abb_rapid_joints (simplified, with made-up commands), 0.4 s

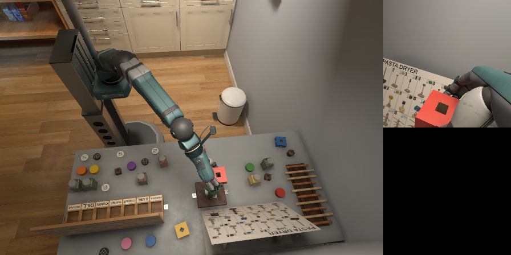R joints 58 50 49 31 44, 513 -671 365, 53 -6 -85, -4 -100 4, 51, tips 15 12 124, 21 78 126, 4 78 125. Torso joints 696. Base. Camera 364 -888 1115, 9 50 -86, 99 -13 3
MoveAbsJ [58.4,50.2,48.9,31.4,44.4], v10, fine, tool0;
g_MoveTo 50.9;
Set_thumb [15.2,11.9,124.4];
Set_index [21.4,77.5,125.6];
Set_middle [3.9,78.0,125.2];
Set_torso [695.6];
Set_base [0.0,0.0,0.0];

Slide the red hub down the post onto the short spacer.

MoveAbsJ [57.0,49.5,52.3,29.0,45.0], v60, fine, tool0;
g_MoveTo 36.1;
Set_thumb [16.1,26.4,123.2];
Set_index [21.1,67.8,124.4];
Set_middle [3.9,72.4,124.2];
Set_base [-0.1,0.0,0.0];
